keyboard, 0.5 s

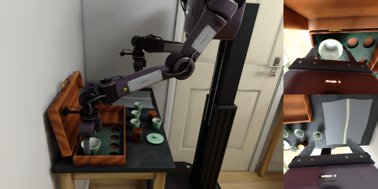R -1 433 1159, 0 100 0, -8 0 100, 110. L -171 547 699, 0 100 0, 5 0 100, 77. Base. Camera 600, 3 41 91, 100 -6 0

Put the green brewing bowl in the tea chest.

L> f7 x5
